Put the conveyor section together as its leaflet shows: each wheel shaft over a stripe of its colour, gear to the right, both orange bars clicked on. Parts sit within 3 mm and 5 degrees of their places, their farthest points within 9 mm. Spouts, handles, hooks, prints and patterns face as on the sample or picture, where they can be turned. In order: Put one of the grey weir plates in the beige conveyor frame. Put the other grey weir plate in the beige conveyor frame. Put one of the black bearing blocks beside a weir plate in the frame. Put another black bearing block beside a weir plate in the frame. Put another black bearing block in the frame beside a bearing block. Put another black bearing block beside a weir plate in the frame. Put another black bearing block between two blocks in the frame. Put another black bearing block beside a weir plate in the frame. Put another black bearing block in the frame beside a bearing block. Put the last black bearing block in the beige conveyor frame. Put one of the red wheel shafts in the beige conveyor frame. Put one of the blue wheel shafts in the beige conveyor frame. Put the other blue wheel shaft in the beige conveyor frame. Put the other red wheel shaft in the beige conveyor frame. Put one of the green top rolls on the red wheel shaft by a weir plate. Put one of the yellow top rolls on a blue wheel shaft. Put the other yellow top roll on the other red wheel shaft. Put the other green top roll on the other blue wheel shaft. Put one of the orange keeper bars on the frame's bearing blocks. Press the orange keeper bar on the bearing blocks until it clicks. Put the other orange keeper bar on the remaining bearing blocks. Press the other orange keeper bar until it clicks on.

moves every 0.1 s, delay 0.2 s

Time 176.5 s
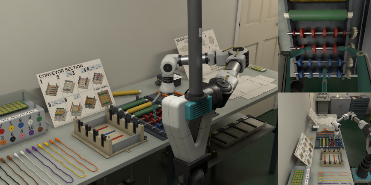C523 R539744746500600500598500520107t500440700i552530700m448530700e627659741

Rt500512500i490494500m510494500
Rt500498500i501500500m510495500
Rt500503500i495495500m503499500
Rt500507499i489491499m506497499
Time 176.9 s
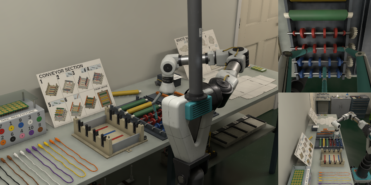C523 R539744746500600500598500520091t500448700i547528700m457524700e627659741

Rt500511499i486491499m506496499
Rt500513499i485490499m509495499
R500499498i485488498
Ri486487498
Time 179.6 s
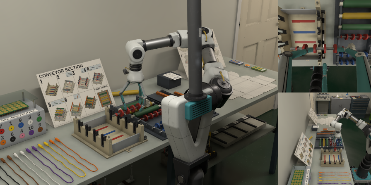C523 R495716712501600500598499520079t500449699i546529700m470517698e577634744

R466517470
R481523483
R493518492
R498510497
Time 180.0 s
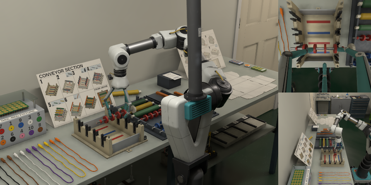C523 R478719699501600500598499520079t500449699i546529700m470517698e557633739

hold
hold
hold
hold
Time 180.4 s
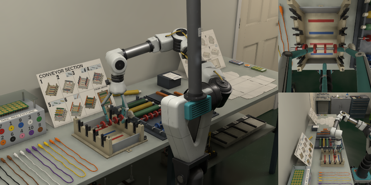C523 R476724698500600500598500520079t500449699i546529700m470517698e554635739

hold
hold
Ri489483498
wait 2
R500502498501500500500
R499506498
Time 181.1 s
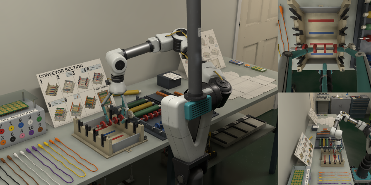C523 R476724698500600500598500520080t500449699i546528700m470517698e554635739

R499510498
R499512498
R500516498
R500519499
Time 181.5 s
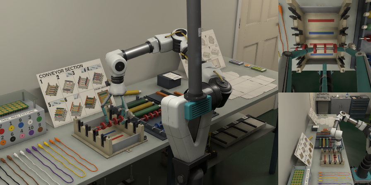C523 R476726698500600500598500520080t500449699i547528700m470517698e553636739

R500522499
R500523499
R500522499e497509502
R500522499
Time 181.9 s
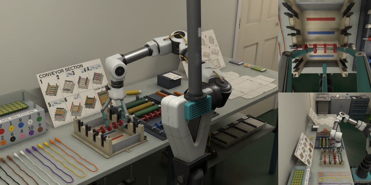C523 R476732698500600500598500519080t500449699i546528699m470517698e552639739

R499514500
hold
hold
hold
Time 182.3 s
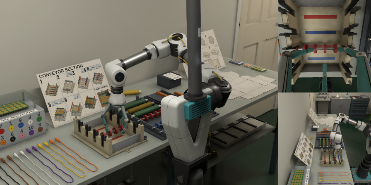C523 R476739698500600500598500519079t500450699i546529699m470517698e550641740

R500500498501499499500
hold
hold
Rt500506500i494492500
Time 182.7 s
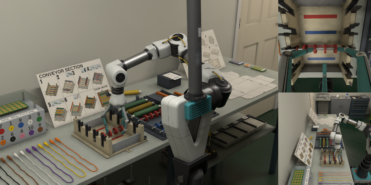C523 R476739698499600500598501519079t500450699i546529699m470517698e551642740

Rt500499500i500499500
Ri501500500m499501500
R500499499t500498500i501500500m498501500
R500499499t500498500i502500500m497502500
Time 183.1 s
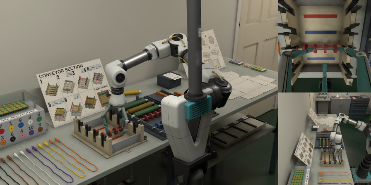C523 R476739697500600500598500520080t500449699i547529699m470517698e550642740

Rt500497500i502501500m497502500
Rt500492500i508503500m488507501
Rm483510501
Rt500497500i504501500m484509501
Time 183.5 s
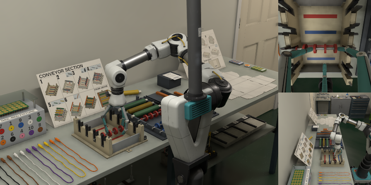C523 R476739698500600501598500520086t500446699i549530699m468519698e550642739

Ri499499500m491505500
Ri497498500
Ri497498500
Ri497498500
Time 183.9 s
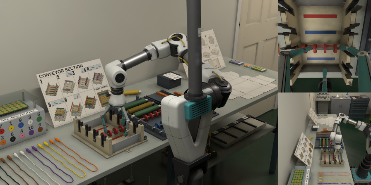C523 R476739698500600501598500520107t500441699i555532699m450529700e550642739

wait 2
R500487499t500506500i496497500m505497500
R501474499t500512500i491494500m510494500
R505457501t500513500i490494500m510494500
R513449503t500512500i502501500m510494500
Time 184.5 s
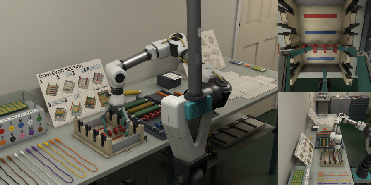C523 R476739698500600501598500520103t500442699i550529699m450529700e550641739

R531457511499500499500t500502500i498499500m502498500
R550473518498500498500t500505499i490495499m508495499e557494515
R565488524497500497500t500504500i494496500m503498500e570502518
R571495526497500497500i496497500m504498500e575508516
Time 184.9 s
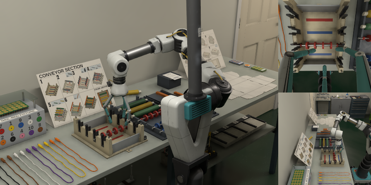C523 R480724699500600501598500520080t500457699i546526700m462522700e557635740

R572498527496500497500t500499501i500500501e579514513
R573499526497500497500t500503499i493496499m506497499e580517508
R573499526497500496500t500501500i498499500m501500500e580519503
R572499526497500496500i499499500m501499500e580523498
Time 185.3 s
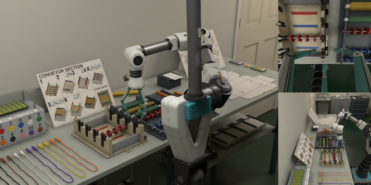C523 R502722707502600497598498520069t500460699i538521699m466519699e581637745

R572500526497500496500t500500501i500500501m498501501e581528493
R572500527497501497500e581530486
R572500527497500497500
R570501525497500497500i499500500
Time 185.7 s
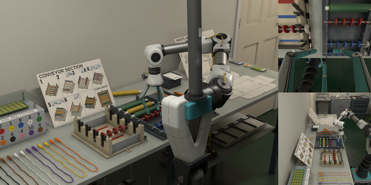C523 R526722716505600493598496520064t500461699i535520700m468518699e607644745

R558512520498500497500
R543525515499500497500
R526533508
R512532504500500498500
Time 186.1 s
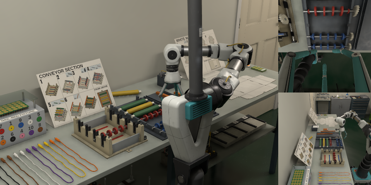C523 R549723724507599490598495520064t500462700i534520700m467519700e632655738

R505522500
R501511499
hold
hold
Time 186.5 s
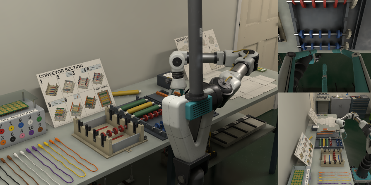C523 R556733727510599489598493520064t500462700i534520700m467519700e637660735

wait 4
R500499499
hold
hold
R499509499
R499518499
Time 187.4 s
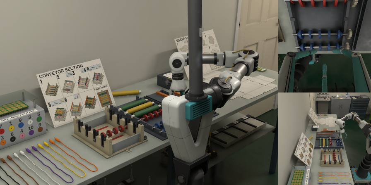C523 R556734727510599489598493520064t500462700i534520700m467519700e637661735

R499524499
R500524499
R500516499
hold
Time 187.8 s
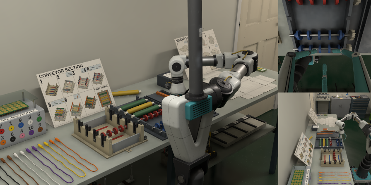C523 R556740727510599489598493520064t500462700i534520700m467519700e637662736

hold
R500500498
Rt500503500i497498500m503498500
Rt500509500i493495500m508496500
